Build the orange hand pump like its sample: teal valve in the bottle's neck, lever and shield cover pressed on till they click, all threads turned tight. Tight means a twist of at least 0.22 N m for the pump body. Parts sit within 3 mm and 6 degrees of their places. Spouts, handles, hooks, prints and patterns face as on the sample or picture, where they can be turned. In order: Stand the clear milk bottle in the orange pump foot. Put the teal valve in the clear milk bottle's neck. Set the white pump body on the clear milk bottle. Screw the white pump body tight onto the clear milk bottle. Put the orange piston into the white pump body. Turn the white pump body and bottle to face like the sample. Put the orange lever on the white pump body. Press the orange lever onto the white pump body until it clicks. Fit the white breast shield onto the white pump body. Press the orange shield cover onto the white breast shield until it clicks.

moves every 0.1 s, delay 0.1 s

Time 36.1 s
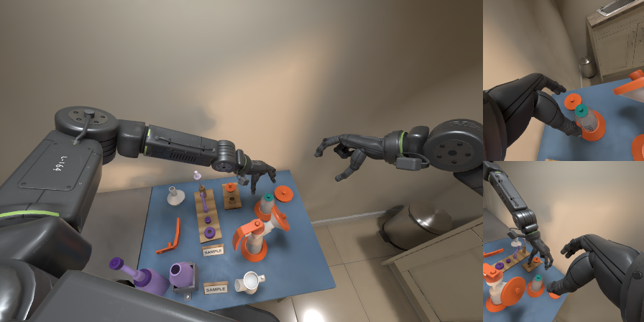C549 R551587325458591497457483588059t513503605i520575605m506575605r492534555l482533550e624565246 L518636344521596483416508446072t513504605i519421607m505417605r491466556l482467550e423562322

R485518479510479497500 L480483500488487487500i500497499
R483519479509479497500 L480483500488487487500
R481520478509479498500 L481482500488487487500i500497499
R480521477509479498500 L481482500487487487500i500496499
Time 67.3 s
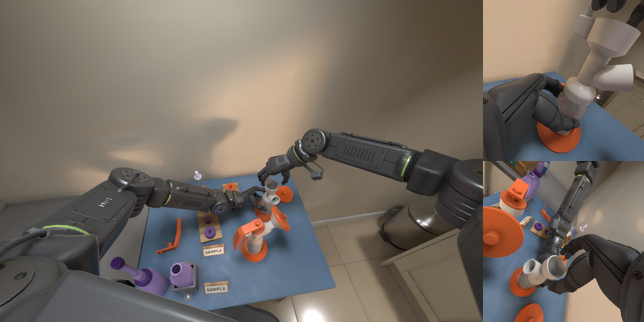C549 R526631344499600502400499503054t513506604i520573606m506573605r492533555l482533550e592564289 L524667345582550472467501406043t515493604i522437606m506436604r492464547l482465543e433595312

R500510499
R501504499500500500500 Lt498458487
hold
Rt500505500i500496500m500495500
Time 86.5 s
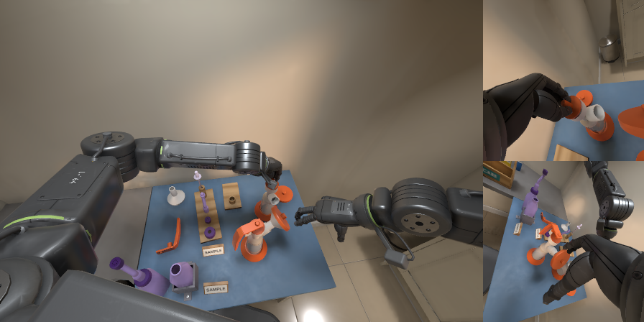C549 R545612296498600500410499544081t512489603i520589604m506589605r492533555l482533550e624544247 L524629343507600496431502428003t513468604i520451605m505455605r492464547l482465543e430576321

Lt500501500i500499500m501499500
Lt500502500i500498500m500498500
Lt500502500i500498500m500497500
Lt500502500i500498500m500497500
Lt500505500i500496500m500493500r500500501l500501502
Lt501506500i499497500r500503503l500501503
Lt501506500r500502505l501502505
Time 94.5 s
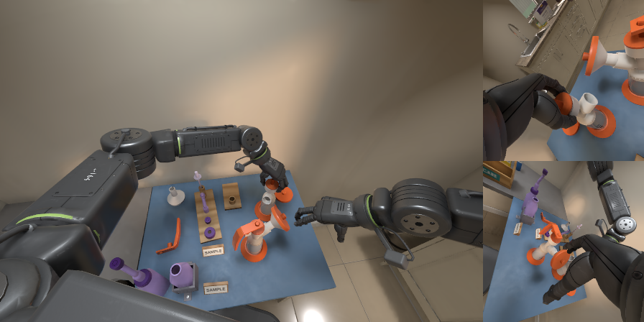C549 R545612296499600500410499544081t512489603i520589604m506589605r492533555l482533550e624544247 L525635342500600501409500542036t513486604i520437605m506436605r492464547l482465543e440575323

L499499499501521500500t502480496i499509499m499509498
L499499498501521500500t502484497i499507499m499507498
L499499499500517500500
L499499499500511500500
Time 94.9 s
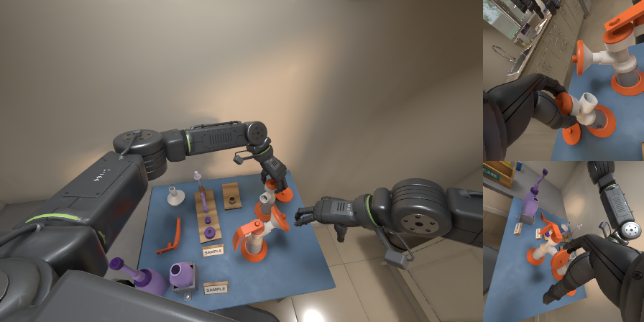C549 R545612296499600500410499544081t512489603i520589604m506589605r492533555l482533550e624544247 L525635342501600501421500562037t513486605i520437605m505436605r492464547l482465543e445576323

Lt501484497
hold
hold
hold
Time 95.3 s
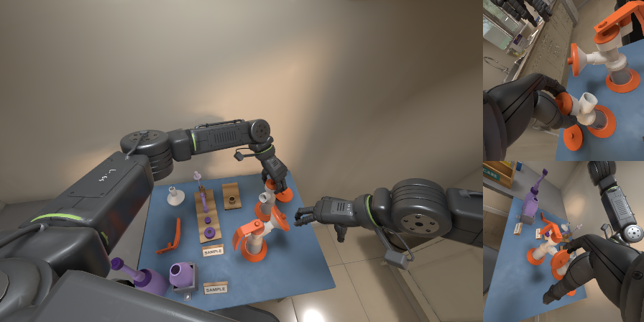C549 R545612296498600500410499544081t512489603i520589604m506589605r492533555l482533550e624544247 L525636342501600501430500571037t513486605i520437606m505436605r492464547l482465543e448576323

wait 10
Lt500484497m501507498
hold
hold
Lt500486498
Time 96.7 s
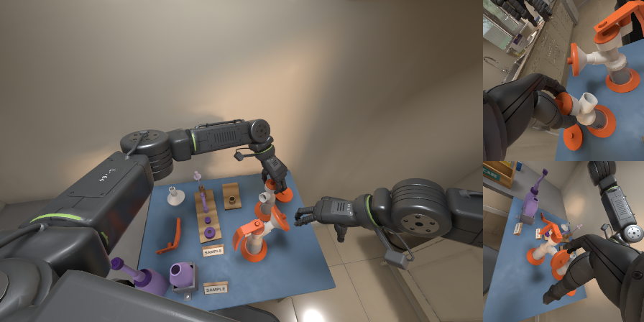C549 R545612296498600500410499544081t512489603i520589604m506589605r492533555l482533550e624544247 L525636342501600501430500571037t513486604i520437606m506436605r492464547l482465543e448576323

Lt500494499i499503499m500503499
Lt501500500i500499500m499500500
Lt501501500m500499500
Lt501501500i500498500m500498500
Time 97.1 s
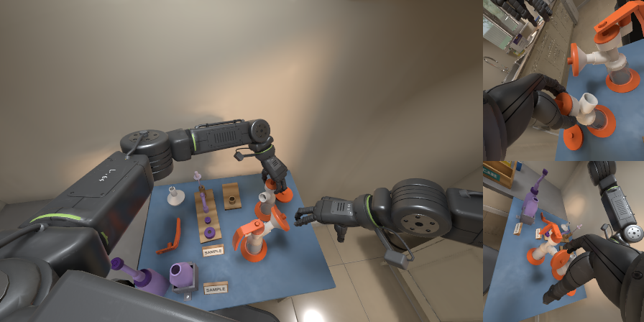C549 R545612296498600500410499544081t512489603i520589604m506589605r492533555l482533550e624544247 L525636342501600501430500571039t512487604i520436605m506435605r492464547l482465543e448576323

Lt500502500i500498500m500498500
Lt500504500i500496500m500496500
Li500496500r500500503l500500501
Lt500502500r500501503l500502505
Lr500502506l500501503
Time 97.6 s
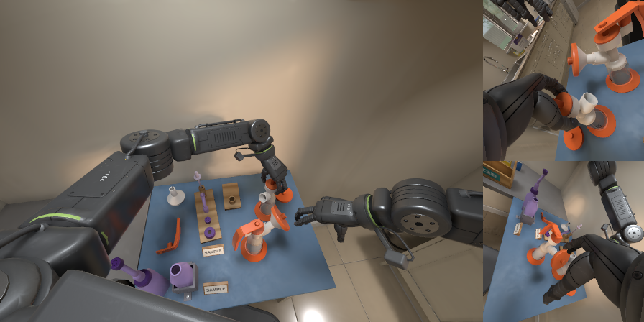C549 R545612296498600500410499544081t512489603i520589604m506589605r492533555l482533550e624544247 L525635342501600501430500571047t513491605i520431605m506431605r492464548l482465544e448576323

Lm500499500
R499496499 L499493499t500506500i500494500m500494500r500500503l501501502
R499490498 L499484498r500500502l501501503e498489504
R499482498 L497471494501499500500t500505500r500500502
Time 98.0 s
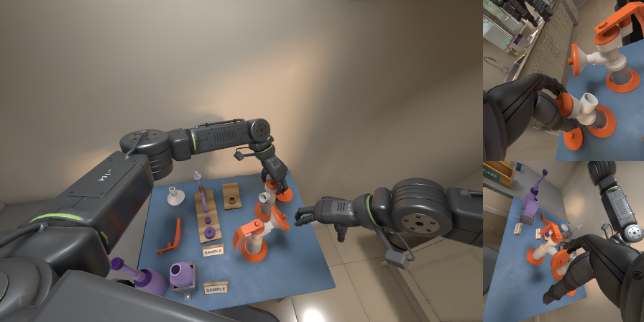C549 R545611296499600500410499544081t512489603i520589604m506589605r492533555l482533550e624544247 L525634342501600501430500571053t513494605i520428606m506428605r492466553l482467547e448576323

R498476498 L495461488502498499500
R498473499 L492455477503497498500l500500501
R498473499 L488455466504496497500
R498480499 L488464460501498499500
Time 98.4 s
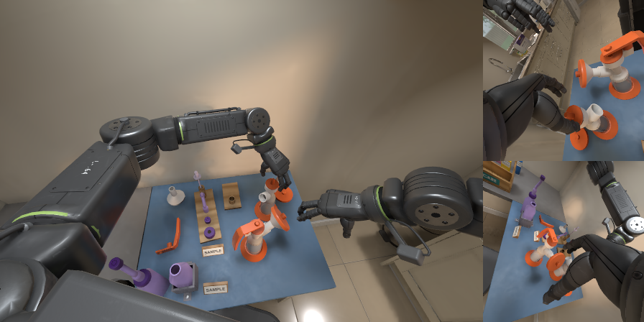C549 R545603296498600500410499544081t512489603i520589604m506589605r492533555l482533550e624541244 L523621338502600504428499569060t513497605i520425605m506425605r492466555l482467550e441569325

L491476461497502501500e486488500
R499496499 L495487471494504503500
hold
L500499494498502501500
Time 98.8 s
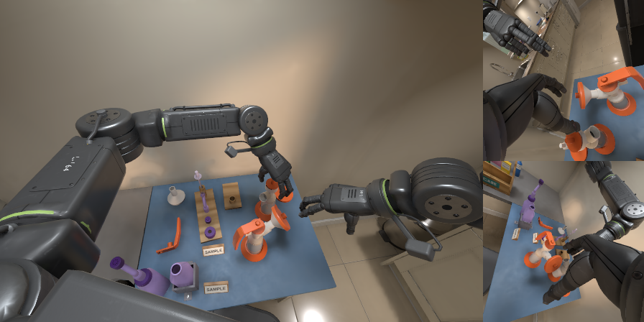C549 R545599296499600500410499544081t512489603i520589604m506589605r492533555l482533550e625540244 L521613326501600502429499570060t513497605i520425605m506425605r492466555l482467550e434564325

hold
hold
L498499499
hold
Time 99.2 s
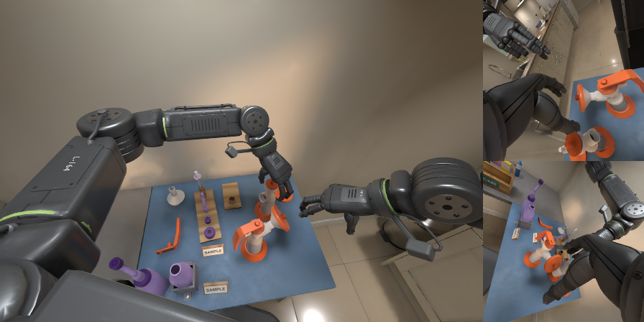C549 R545599296498600500410499544081t512489603i520589604m506589605r492533555l482533550e625540243 L521613325501600501430500571060t513497605i520425605m506425605r492466555l482467550e434564325

hold
R498499500
hold
hold
hold
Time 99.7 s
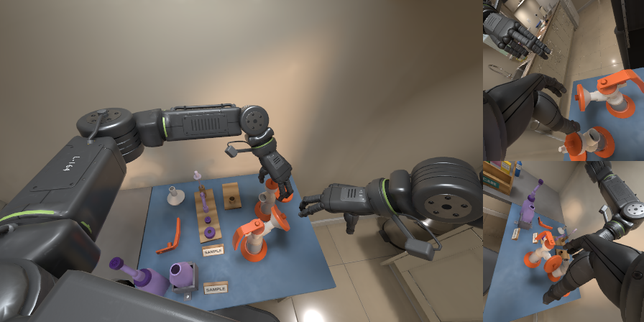C549 R545599296498600500410499544081t512489603i520589604m506589605r492533555l482533550e625540244 L521613326501600501430500571060t513497605i520425605m506425605r492466555l482467550e434564325

hold
B500500501
B502499509
R499500499 B506498524
B511497540
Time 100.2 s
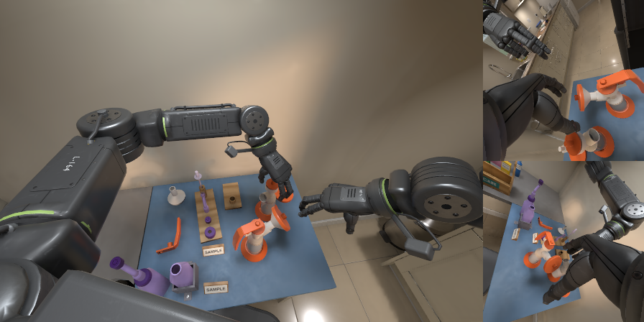C549 R545599296498600500410499544081t512489603i520589604m506589605r492533555l482533550e625540244 L521612326501600501430500571060t513497605i520425605m506425605r492466555l482467550e434564325

B515496553
L498500502 B517495562
B518495567
B518495567
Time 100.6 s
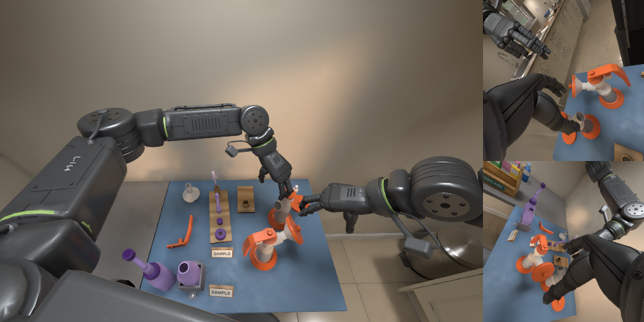C549 R545599297498600500410499544081t512489603i520589604m506589605r492533555l482533550e624540244 L521613326501600501430500571060t513497605i520425605m506425605r492466555l482467550e434564325

B517496563
B514496553
B510497539
B506498523
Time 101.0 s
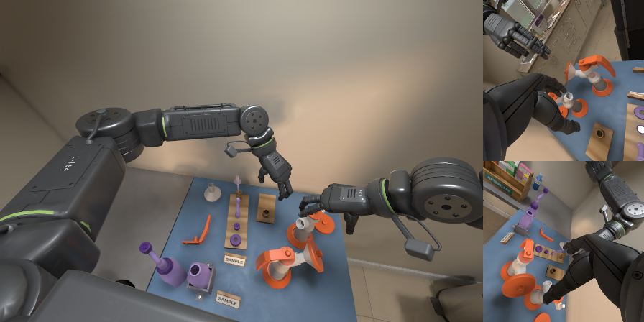C549 R545599296499600500410499544081t512489603i520589604m506589605r492533555l482533550e625540243 L521612325501600501430500571060t513497605i520425605m506425605r492466555l482467550e434564324

hold
hold
hold
hold
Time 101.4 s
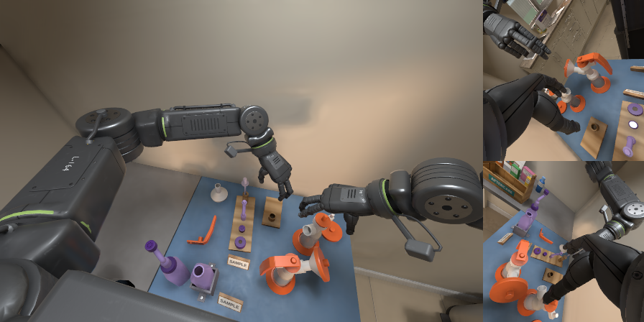C549 R545599296499600500410499544081t512489603i520589604m506589605r492533555l482533550e625540243 L521612325501600501430500571060t513497605i520425605m506425605r492466555l482467550e434564324

hold
hold
hold
R499504498e500505501 L499504498e501505500
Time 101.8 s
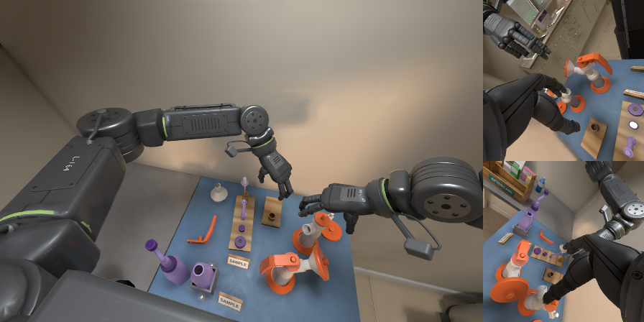C549 R545599296498600500410499544081t512489603i520589604m506589605r492533555l482533550e625540244 L521612326501600501430500571060t513497605i520425605m506425605r492466555l482467550e434564325

R499512498e500513501 L499512498e501513500
R499522498e500521502 L499522498e501522500
R499527499e499525502 L499527499e501526500
R499529500e499527502 L499529500e501528500
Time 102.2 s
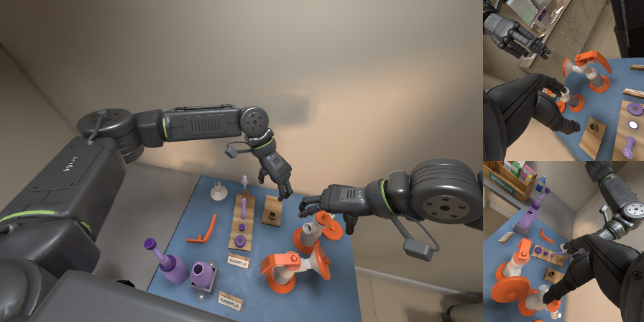C549 R545600296499600500410499544081t512489603i520589604m506589605r492533555l482533550e625540244 L521613326501600501430500571060t513497605i520425605m506425605r492466555l482467550e434565325

R499528500e500527502 L499528500e501528500
R499525499e500525501 L499524499e501526500
R499519498e500522500 L499518498e501522501
Re500515500 L499510498e501514502
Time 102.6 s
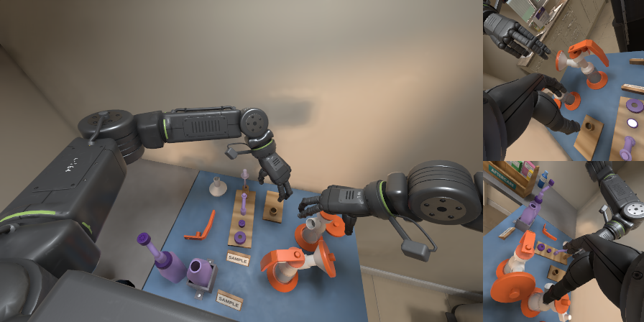C549 R545601296498600500410499544081t512489603i520589604m506589605r492533555l482533550e625541244 L521614326501600501430500571060t513497605i520425605m506425605r492466555l482467550e434565324

hold
hold
hold
hold
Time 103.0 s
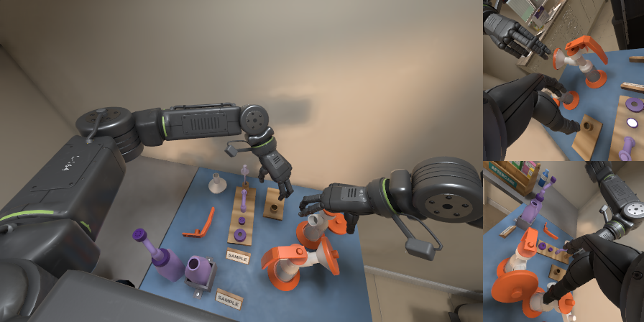C549 R545599296499600500410499544081t512489603i520589604m506589605r492533555l482533550e625540244 L521612325501600501430500571060t513497605i520425605m506425605r492466555l482467550e434564325

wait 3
L496503499498499497500t500497500i500503500m500503500
L490507499497498495500t500491500i500508500m500509500
L479511498497496492500t500488500i500512500m500512500
L467515496498493490500t500489500i500512500m500512500
